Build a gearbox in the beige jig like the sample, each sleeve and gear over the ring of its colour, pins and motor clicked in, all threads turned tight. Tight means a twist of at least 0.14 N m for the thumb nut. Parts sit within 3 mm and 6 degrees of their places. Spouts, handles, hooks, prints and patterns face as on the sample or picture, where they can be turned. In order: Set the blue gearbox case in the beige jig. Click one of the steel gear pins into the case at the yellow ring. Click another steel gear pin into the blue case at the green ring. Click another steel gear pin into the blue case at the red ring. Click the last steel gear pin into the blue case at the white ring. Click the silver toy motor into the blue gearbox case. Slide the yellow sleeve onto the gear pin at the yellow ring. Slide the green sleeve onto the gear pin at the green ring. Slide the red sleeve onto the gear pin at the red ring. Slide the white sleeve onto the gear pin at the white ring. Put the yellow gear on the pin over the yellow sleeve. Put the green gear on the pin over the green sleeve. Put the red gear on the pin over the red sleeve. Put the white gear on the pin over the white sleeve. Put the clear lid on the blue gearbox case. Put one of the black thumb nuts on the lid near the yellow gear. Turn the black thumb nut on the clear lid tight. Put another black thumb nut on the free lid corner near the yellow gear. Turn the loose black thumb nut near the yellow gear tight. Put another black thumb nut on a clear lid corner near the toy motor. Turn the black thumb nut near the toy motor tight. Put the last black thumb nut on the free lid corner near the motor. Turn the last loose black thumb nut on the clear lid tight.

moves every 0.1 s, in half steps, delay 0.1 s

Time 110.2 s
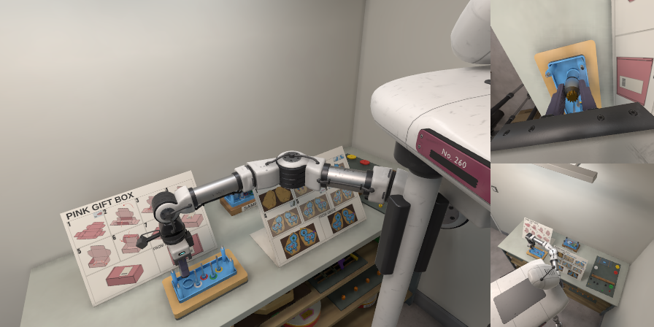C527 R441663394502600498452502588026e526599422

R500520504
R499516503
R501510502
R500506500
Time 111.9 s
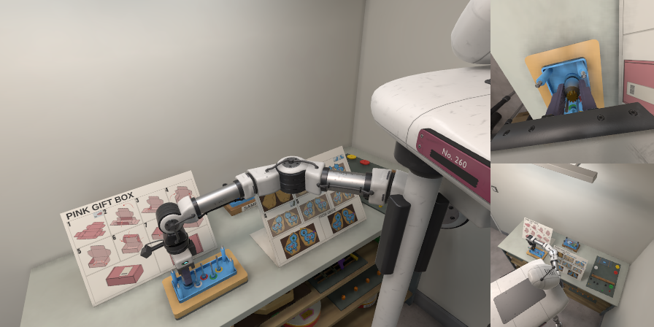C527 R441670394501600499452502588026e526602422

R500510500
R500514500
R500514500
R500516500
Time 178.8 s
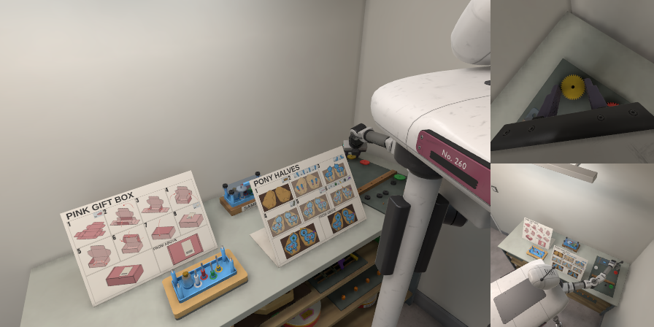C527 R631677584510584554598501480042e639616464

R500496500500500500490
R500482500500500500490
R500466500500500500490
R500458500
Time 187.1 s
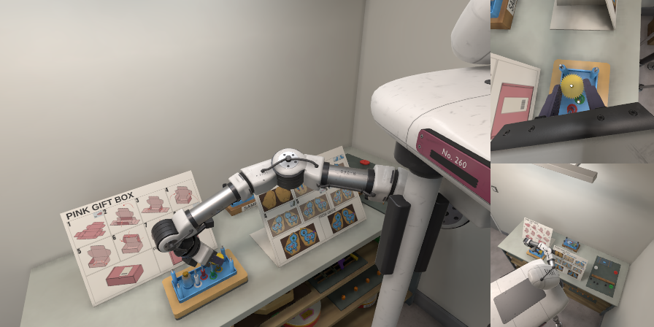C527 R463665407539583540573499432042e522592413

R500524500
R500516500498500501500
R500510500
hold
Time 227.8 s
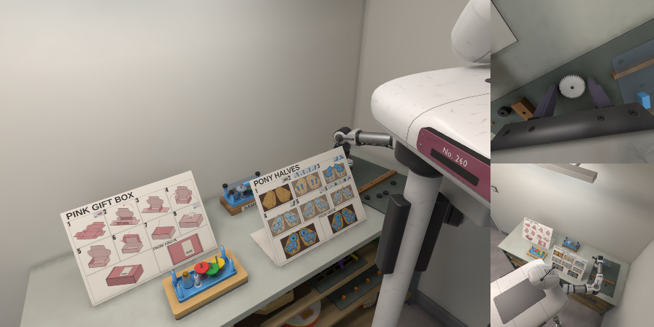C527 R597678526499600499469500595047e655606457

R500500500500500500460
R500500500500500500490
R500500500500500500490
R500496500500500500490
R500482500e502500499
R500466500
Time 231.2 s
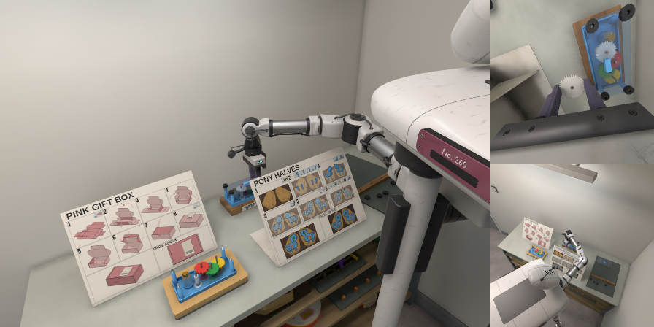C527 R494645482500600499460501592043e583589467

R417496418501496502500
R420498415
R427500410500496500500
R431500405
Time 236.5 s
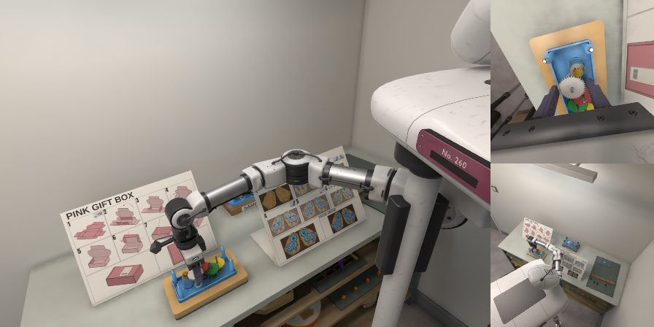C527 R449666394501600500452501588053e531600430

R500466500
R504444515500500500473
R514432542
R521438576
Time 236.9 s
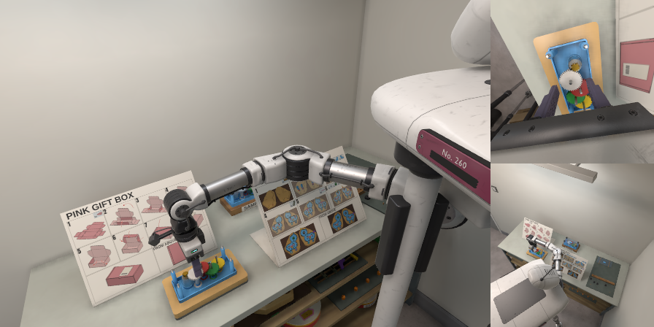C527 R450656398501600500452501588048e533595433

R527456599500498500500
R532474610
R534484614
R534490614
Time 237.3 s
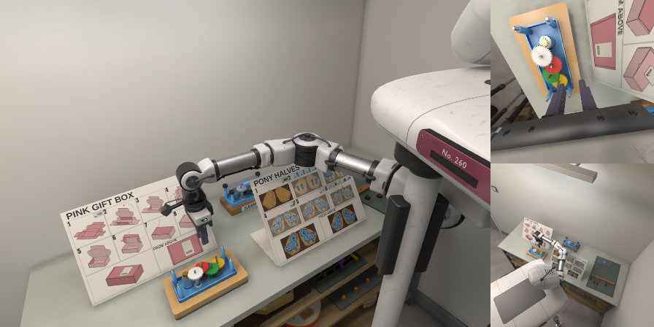C527 R456649419500600499451501587026e543591444

R534492614
R537494612500498500500
R544494612
R550496607
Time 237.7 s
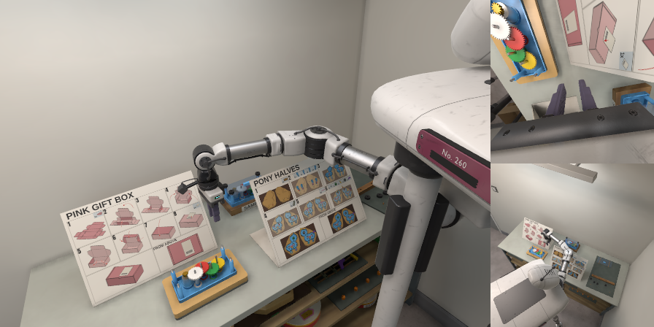C527 R464647443500600499450501587026e554590454

R557496604
R566496598
R573498595
R583500586500498500500
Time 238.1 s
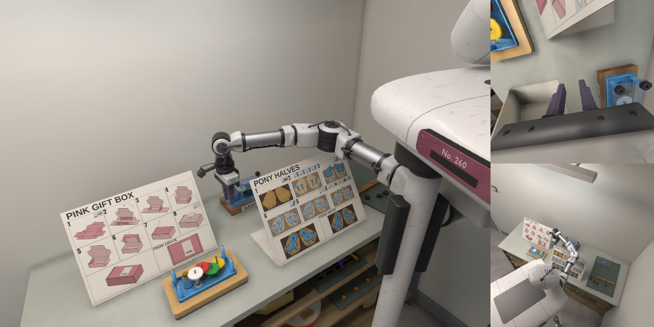C527 R477647464500600499450501587026e568590462

R590502577
R593502571e590506531
R596502568e592508526
R599504569
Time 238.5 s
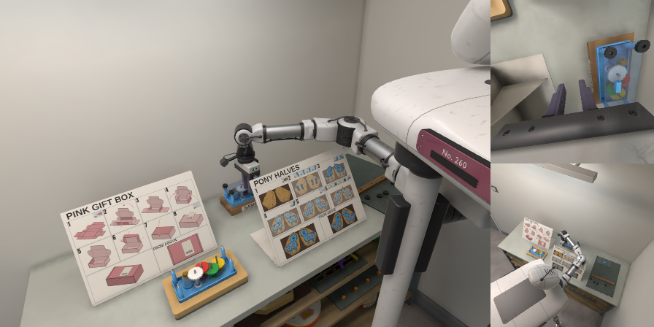C527 R496647479499600499449500586026e587591469

R597506569502498499500
R595506570
R593506571
R594504573
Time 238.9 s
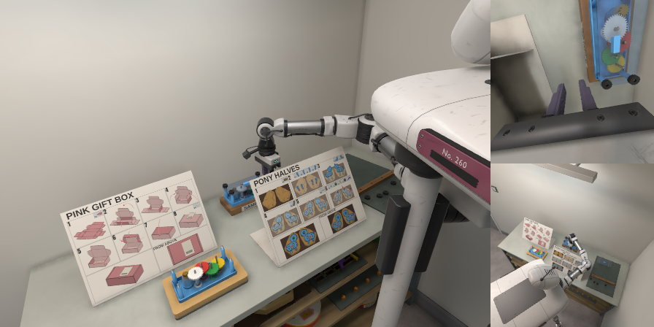C527 R517648494499600500448500586026e605591471

R594504573499498498500
R596506572
R594506573
R594506573
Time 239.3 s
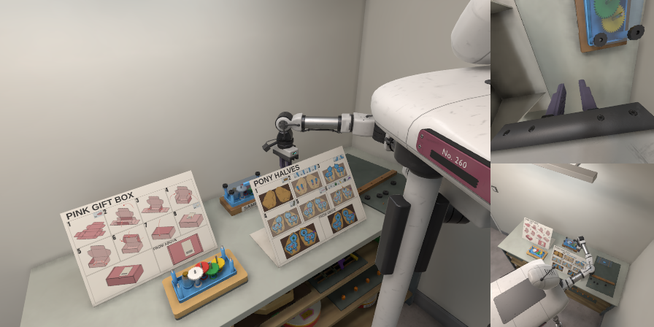C527 R536649509499600499448500585026e618592470

R593506575
R593508575500498500500
R592508574
R592508574
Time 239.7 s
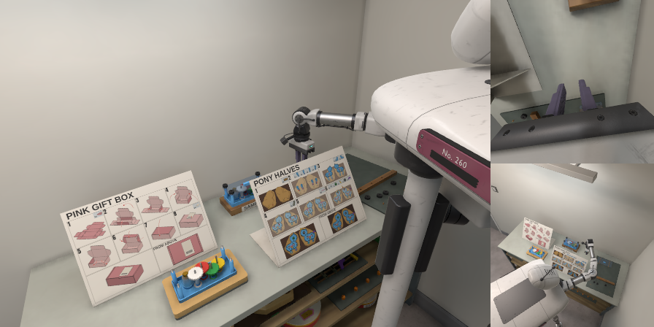C527 R556651524499600499447500585026e627593469

R592508574
R593510575
R593510575
R593512575500498500500
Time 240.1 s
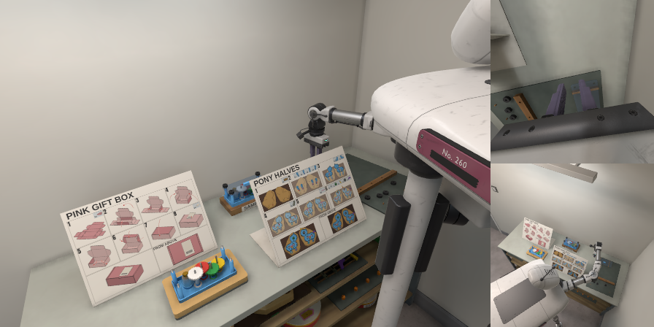C527 R575653540499600499447500585026e630595468

R592516574
R586524570
R578532566
R558538549
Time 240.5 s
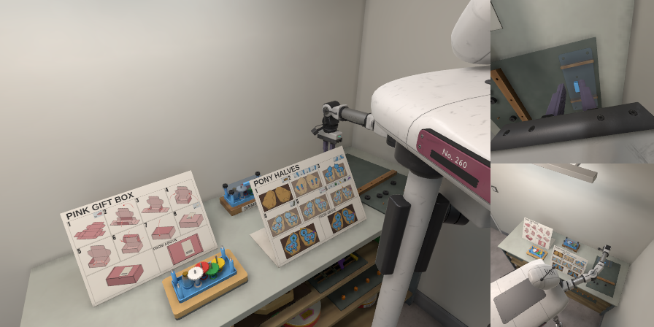C527 R594657554498600499446500584026e625598470

R531542526
R508534509502498499500
R499516503
hold
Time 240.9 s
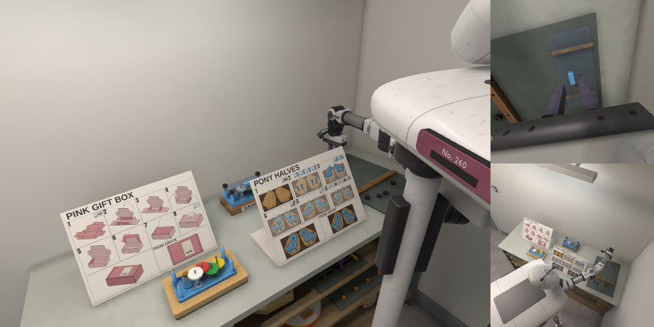C527 R598664558498600500445499584026e621602470

R500500500
hold
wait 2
R500514500500502500500
R502528499500504500500
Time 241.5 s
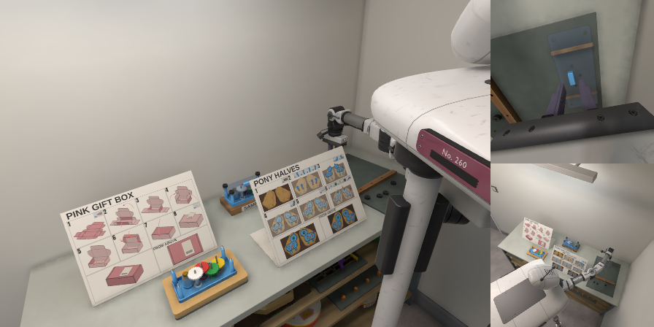C527 R598665558498600500446499584026e621602470

R502542499
R502542499
R500536500
R500524500
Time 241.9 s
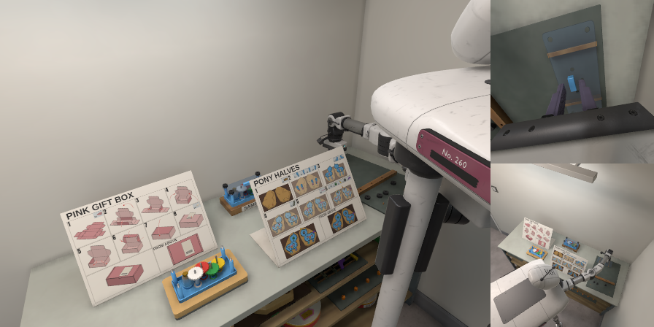C527 R598673558498600500447499585026e621606470

R500512500
hold
hold
R500500500500500500474
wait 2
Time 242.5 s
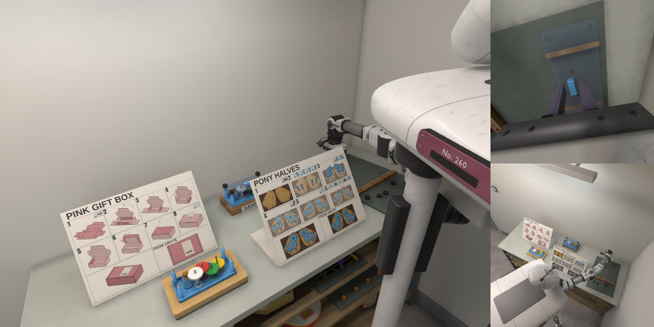C527 R598674558499600500447499585026e621607470

hold
hold
hold
R498498501
R500488500
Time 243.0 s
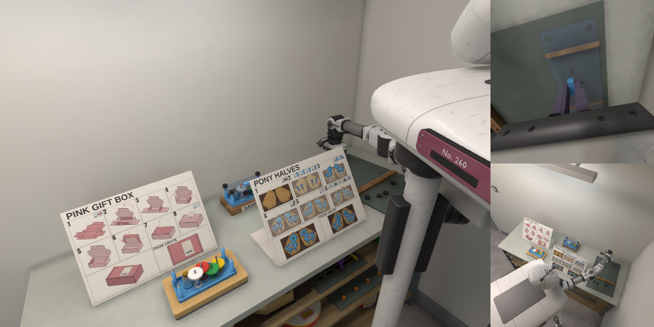C527 R598674558499600500447499585011e621607470

R500474500
R502468499
R500470500
R500482500
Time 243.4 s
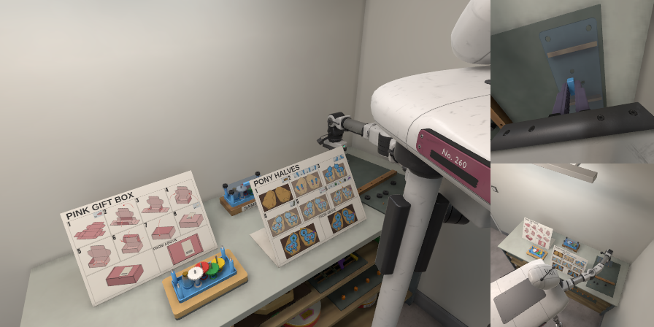C527 R598670558499600500447499585011e622604470

hold
hold
hold
R484492483
R466482462
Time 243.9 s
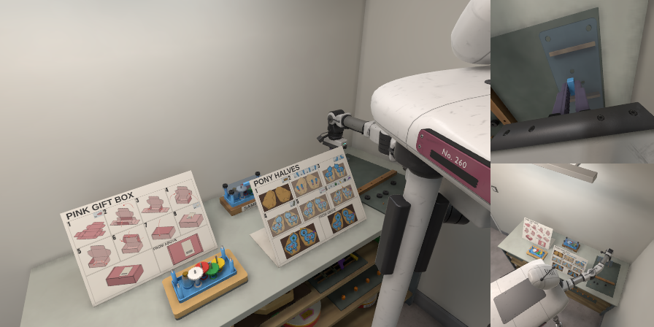C527 R598668557498600500447499585011e623604470

R447470438
R434464422500502500500
R423460411
R418458409e530480489
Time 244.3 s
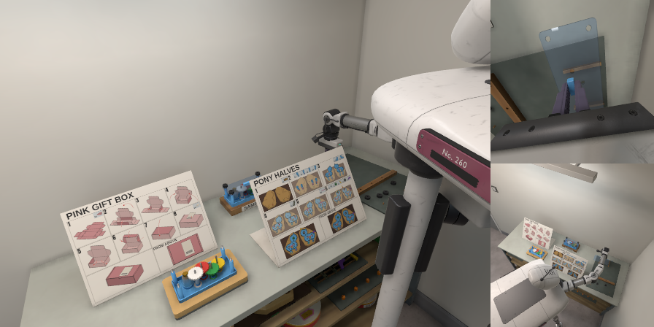C527 R586662544499600500447499585011e635599467

R415458408
R416458410
R413458413499502503500
R410460412
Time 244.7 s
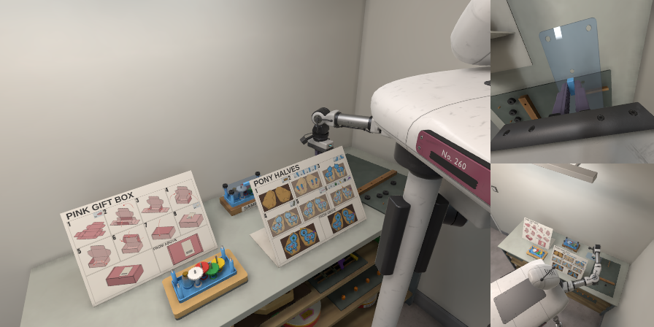C527 R569653525499600500448499585011e637594466

R409460415
R408460417
R406460418
R406462418500502500500
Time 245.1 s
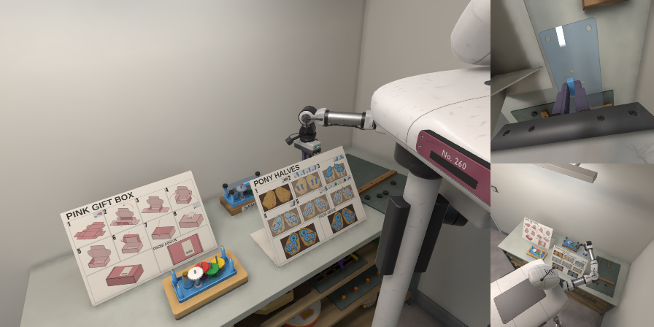C527 R550645508499600500448499586011e630589467

R405462421
R402462424
R399464428
R398464430
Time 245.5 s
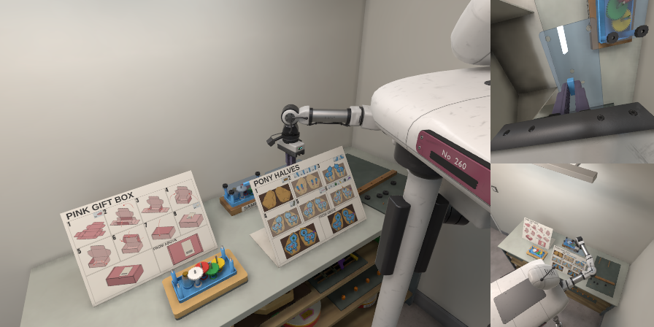C527 R530637492499600500449500586011e616584469

R396466434
R394468436499502503500
R391470438
R390470441
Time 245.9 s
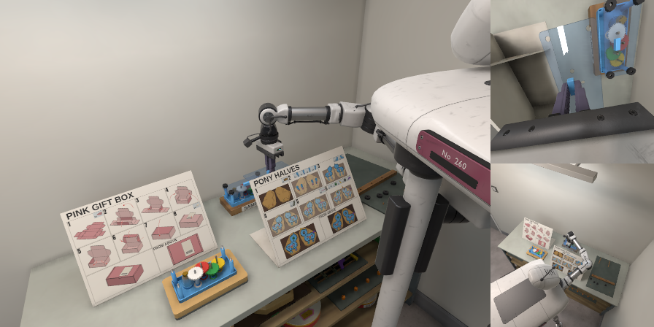C527 R508630478499600499450500586011e596580468

R391474438
R393478433
R397484427503502501500
R401488421
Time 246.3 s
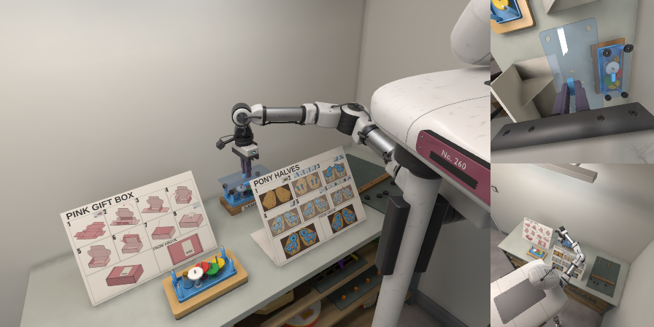C527 R486625464499600499450500587011e573578462

R407496414
R414504406
R427516396
R440526391
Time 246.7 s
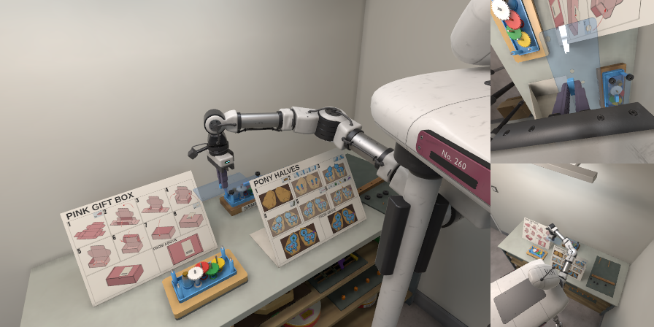C527 R467625446499600500451499587011e555578452

R456536386
R470542384498502501500
R479550385
R484556387
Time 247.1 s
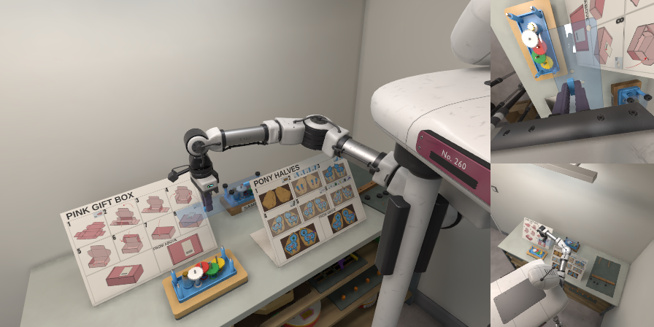C527 R458633422499600500451499587011e545581444

R486562391
R487566399
R491560423
R494552450499500503500
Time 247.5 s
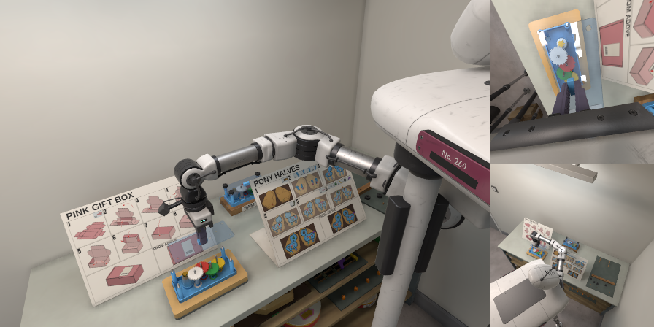C527 R455646400499600500451499587011e537587437

R497538477
R499526492
R499518498
R500516500
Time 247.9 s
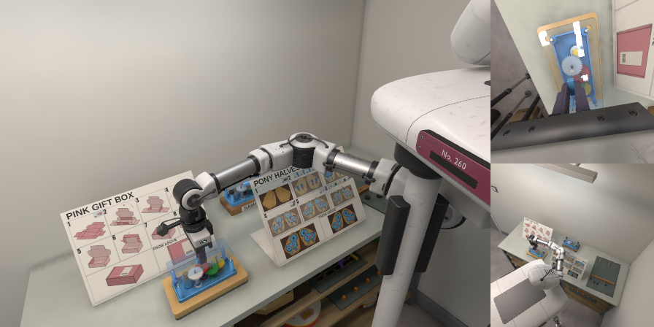C527 R455654396498600500452499587011e536590437

R500510500
hold
R500502500
hold
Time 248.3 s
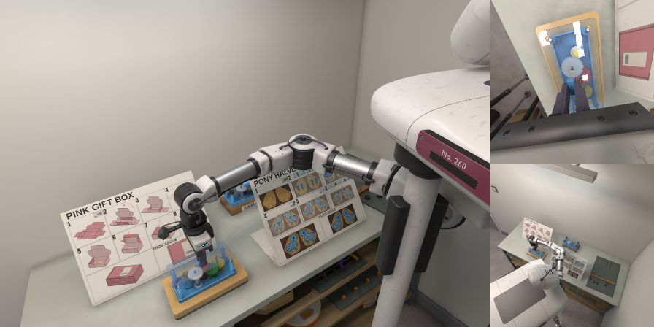C527 R455655396498600500452499587011e536591437

hold
hold
hold
R501502502501500497500
R501504502500500496500
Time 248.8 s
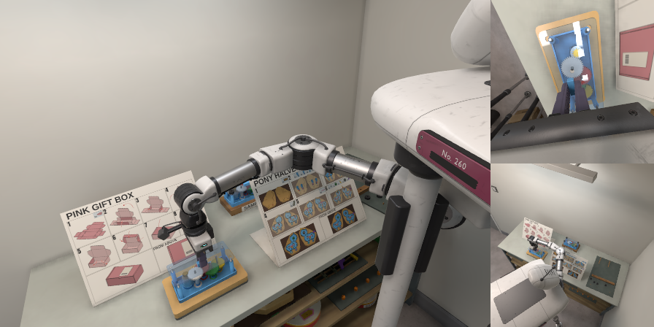C527 R455656396499600500452499587011e536591437

R500504500
R500502500
hold
hold
hold
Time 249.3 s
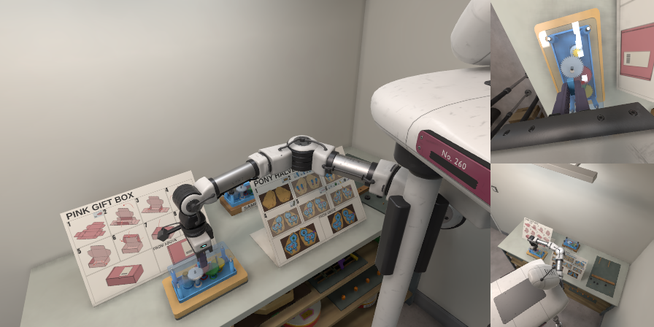C527 R455657396500600500452500587011e536591436

R500500500
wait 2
R500502500
R500506500499500498500
R500508500
R500508500
R500508500
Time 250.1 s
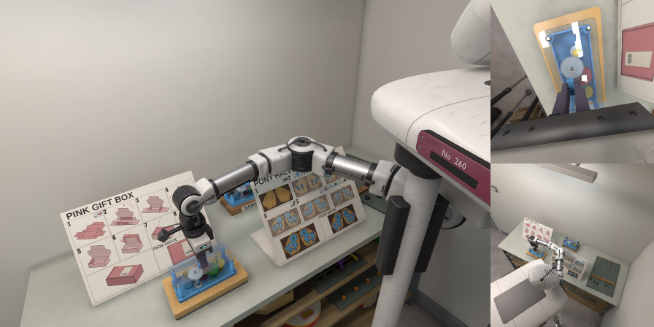C527 R455658396501600500452501587011e535592436

R500508500
R500506500
R500506500
R500506500
